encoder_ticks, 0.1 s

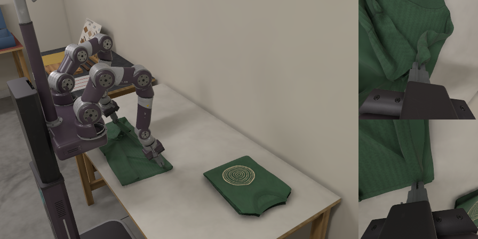R joints 7 33 59 100 0 -30 -94, 356 -228 55, 32 -4 -95, 95 -5 32, 3. L joints 14 46 26 129 0 -40 81, 331 258 92, 30 8 -95, 95 8 30, 4. Torso joints 822. Base. Camera -291 -1532 1137, 44 74 -50, 84 -54 -6
2133,2425,2714,3181,2050,1706,976,3,2211,2572,2348,3516,2048,1598,2967,4,822,0,0,2048

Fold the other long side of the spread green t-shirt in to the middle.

2133,2459,2739,3158,2051,1658,975,1,2221,2628,2390,3485,2049,1521,2967,2,822,0,0,2048
